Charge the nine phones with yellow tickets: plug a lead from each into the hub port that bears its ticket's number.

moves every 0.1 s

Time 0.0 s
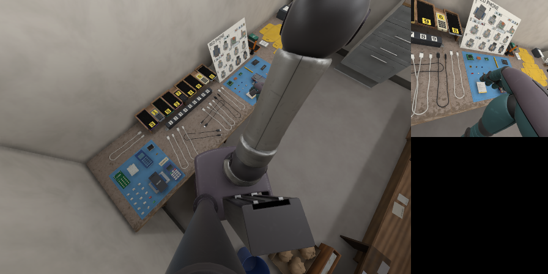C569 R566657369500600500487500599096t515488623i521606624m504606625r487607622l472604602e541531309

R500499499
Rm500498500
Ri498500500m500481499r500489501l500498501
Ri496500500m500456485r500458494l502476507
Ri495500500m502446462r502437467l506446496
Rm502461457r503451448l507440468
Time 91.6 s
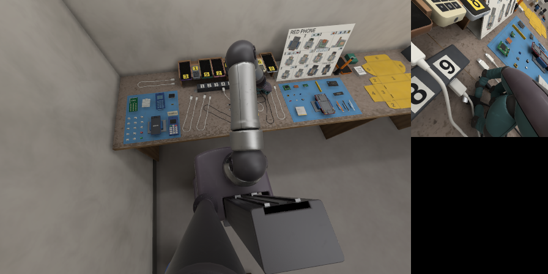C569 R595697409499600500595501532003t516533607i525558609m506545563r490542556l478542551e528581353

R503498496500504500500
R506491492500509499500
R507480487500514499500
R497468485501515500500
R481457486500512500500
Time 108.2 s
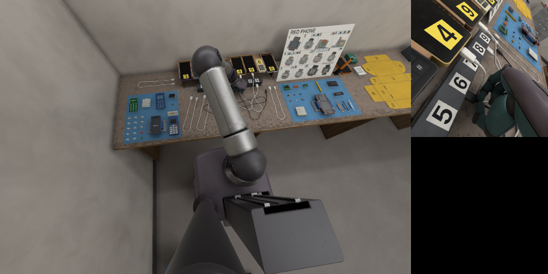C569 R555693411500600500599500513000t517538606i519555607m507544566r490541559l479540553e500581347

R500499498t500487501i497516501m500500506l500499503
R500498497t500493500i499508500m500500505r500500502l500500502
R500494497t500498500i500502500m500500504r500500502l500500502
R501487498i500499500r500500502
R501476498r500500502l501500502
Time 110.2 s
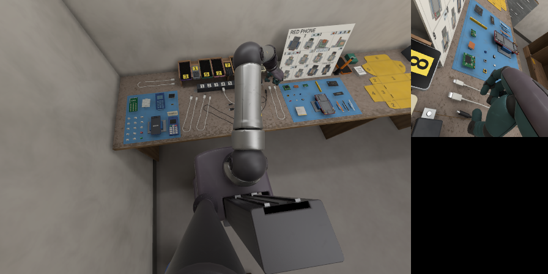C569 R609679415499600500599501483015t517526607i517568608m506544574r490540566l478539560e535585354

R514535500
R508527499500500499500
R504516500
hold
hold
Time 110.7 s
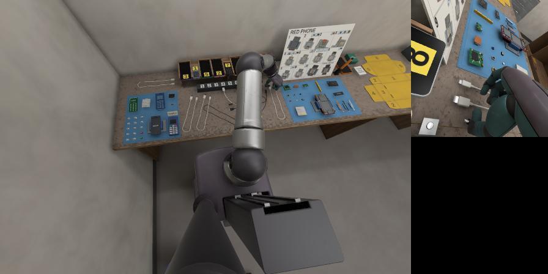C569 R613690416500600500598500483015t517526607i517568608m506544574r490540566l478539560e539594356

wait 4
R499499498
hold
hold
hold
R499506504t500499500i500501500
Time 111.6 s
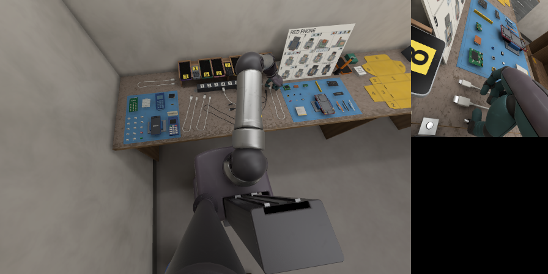C569 R613690416500600500598500483015t517526607i517568608m506544574r490540566l478539560e539594356

R499512508
R499517508
R500516506
R500512503
R499507501
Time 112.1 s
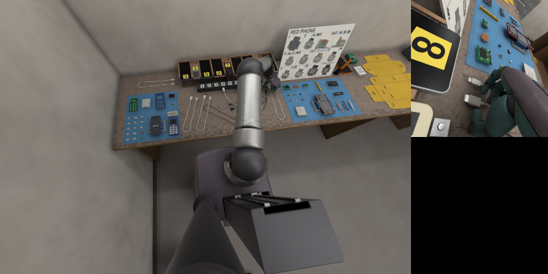C569 R613696418500600500598500483016t517525607i517569608m506544574r490540566l478539560e541600357

R496505501
R492504501
R493505502
R495506501
hold
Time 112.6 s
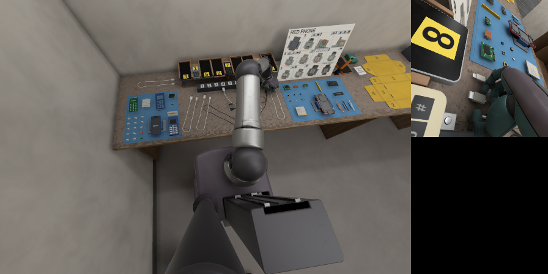C569 R611698419500600500598500482017t517525607i517569607m506544574r490540566l478539560e540602357

hold
hold
Rt500505500i500496501
hold
Rt501504500i501496501
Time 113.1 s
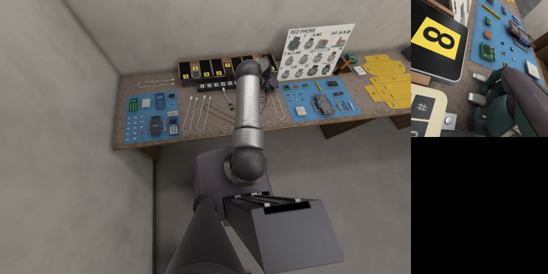C569 R611698420500600500598500482011t517529606i517567607m506544574r490540566l478539560e540602357

Ri501495500
hold
Rt500497500i500496500
Ri500496501
Ri500496501
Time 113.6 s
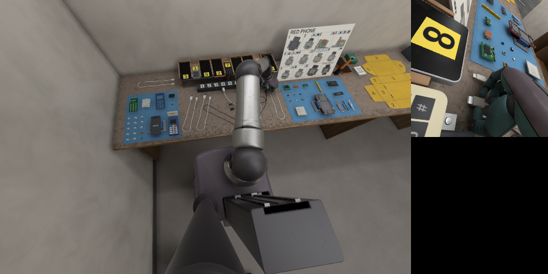C569 R611698419500600500598500482010t517528606i518561607m506544574r490540566l478539560e540602357

Ri500496501
Ri500496500
Rt500499500i501496500
Ri501496500
Rt500502500i500499500
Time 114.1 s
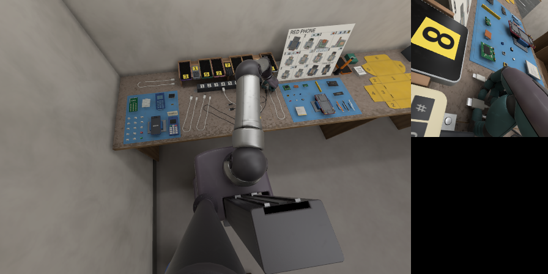C569 R611698419500600500598500482009t517526606i519556607m506544574r490540566l478539560e540602357

Rt500508498i500496498m500500498r500500498l501501498
Rt501512496i501492495m500500497r500500497
Rt501511495i502490494m500500497r500500497l501500497
Rt501511495i503487493m500500497r500500497l501500497
Rt500511495m500500497r500500497
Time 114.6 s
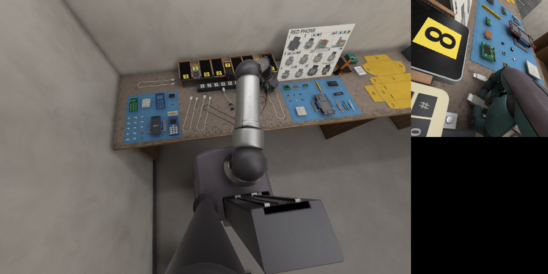C569 R611698420500600500598500483005t519531607i518558608m506544570r490540562l479539556e540602357

R500503498m500500497r500500497l500500498
Rm500500497r500500497l500500498
hold
Rt499510494m500500497r500501498l500501498
hold
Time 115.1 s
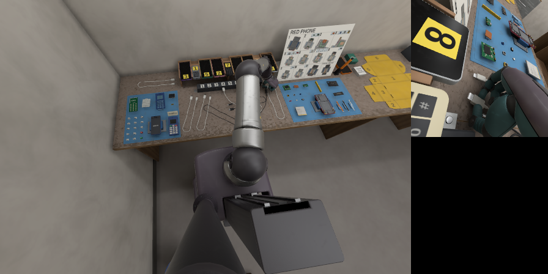C569 R611698420500600500598500483003t519533606i518558608m506544566r490541558l479540553e540602357

R500500498i503486493m500500497r499501498l500501498
R500495498500501501500
R499487497500500501500
R497475495t499509496m500501499r500502499l500501499
R490466487500496500500i503485491
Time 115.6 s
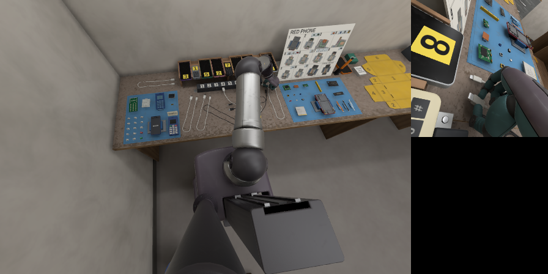C569 R610695419500600500598500482003t519533606i518558609m506544563r490542556l478541551e539599357

R481465474500492500500
R469470465500487500500e463440485
R457478464500484500500e458445482
R447488468500483500500e456456481
R441495475499483500500
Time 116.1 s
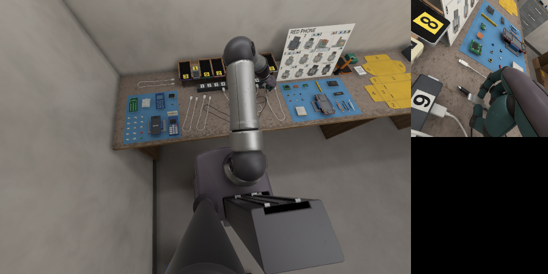C569 R595684407500600500600500502003t518533606i519558609m506545563r490543556l478542551e525577352

R441503485499486500500
R444512496500490500500
R457519507
R476524517501497500500
R493521520502499501500
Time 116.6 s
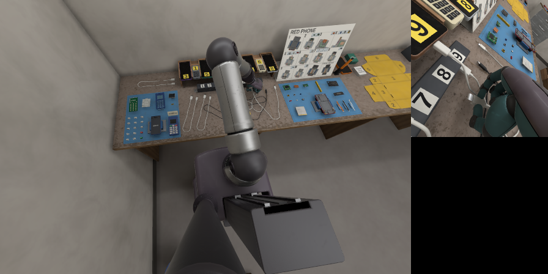C569 R578689408500600501599500513003t518533606i519558609m506545563r490543556l478542551e512576349

R503515519503500501500
R506508513
Rt501512494i502484491
hold
R501500500501500500500
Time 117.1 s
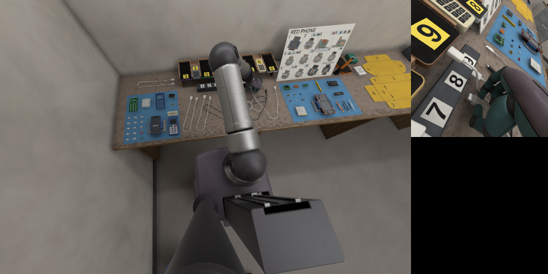C569 R579692413499600503599500513003t518533606i518558609m506545563r490543556l478542551e514581351

hold
hold
R501500500499501494500
R500500501497501489500
R499500503496502484500
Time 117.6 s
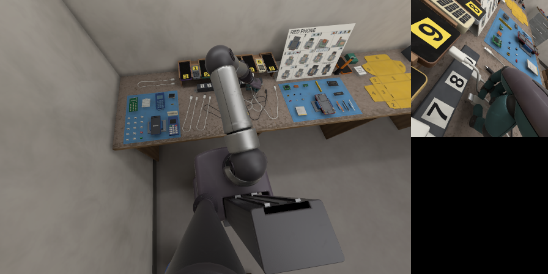C569 R579693413506600501599494512003t518533606i518558609m506545563r490543556l478542551e510584351

R499499503496502483500
R500499502497501487500
R500499501
hold
hold
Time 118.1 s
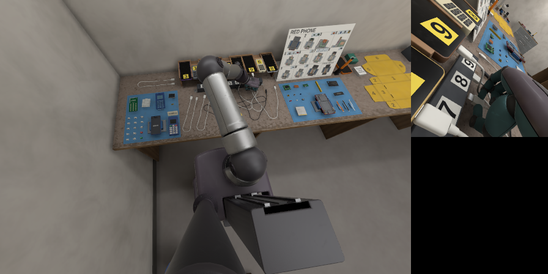C569 R579693414520598498597480511003t518533606i518558610m506545563r490543556l478542551e503593351

hold
hold
hold
R502500500
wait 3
R500499499
hold
hold
R500499501
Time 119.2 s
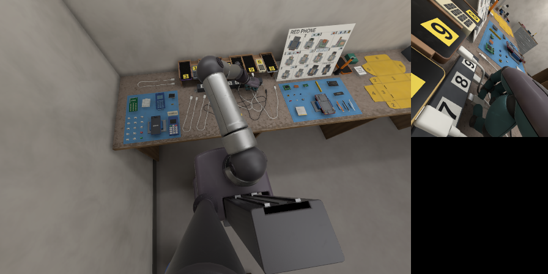C569 R580693414520598498597480511003t518533606i518558610m506545563r490543556l478542551e503593351

R499499503
R499499505501500500500
R500499504
R500499503
R500499503
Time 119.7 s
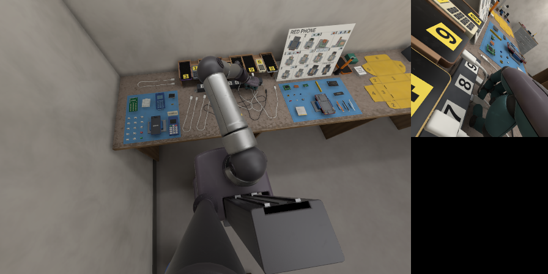C569 R579693415520598499597480511003t518533606i518558610m506545563r490543556l478542551e503594351

R500499502500500499500
R500500502
R499500503500500498500
R499500505500500498500
R498499507500500498500
